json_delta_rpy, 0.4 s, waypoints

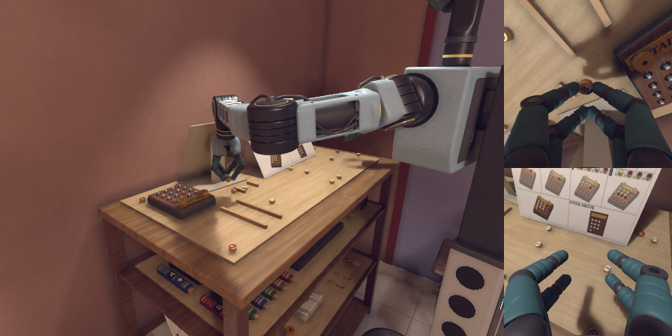R 481 -192 149, 65 46 -61, 58 -82 0, 48, tips 19 -32 131, 19 32 131, -19 32 131, -19 -31 131. L 491 390 96, 21 -12 -97, 44 90 -1, 13, tips 19 12 130, 19 -18 131, -19 -5 131, -19 5 131. Base. Camera -259 856 418, 75 -57 -33, -60 -80 0

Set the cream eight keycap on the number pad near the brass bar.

{"right": {"position": {"x": 0.2, "y": 0.4, "z": 0.0}, "thumb": {"thumb_x": 0.0, "thumb_y": -0.1, "thumb_z": 0.0}, "index": {"index_x": 0.0, "index_y": 0.1, "index_z": -0.1}, "middle": {"middle_x": 0.0, "middle_y": 0.1, "middle_z": -0.1}, "ring": {"ring_x": 0.0, "ring_y": -0.9, "ring_z": 0.0}}, "left": {"position": {"x": 41.5, "y": 105.4, "z": -10.2}, "rotation": {"roll": 0.4, "pitch": -0.4, "yaw": -4.7}, "grip": 0.00, "thumb": {"thumb_x": -0.1, "thumb_y": -10.9, "thumb_z": -4.7}, "index": {"index_x": 0.0, "index_y": 19.5, "index_z": -7.9}, "middle": {"middle_x": 0.0, "middle_y": 18.6, "middle_z": -11.0}, "ring": {"ring_x": 0.0, "ring_y": -19.8, "ring_z": -11.3}}, "base": {"forward": -0.1, "left": -0.1, "turn_left": 0.0}}
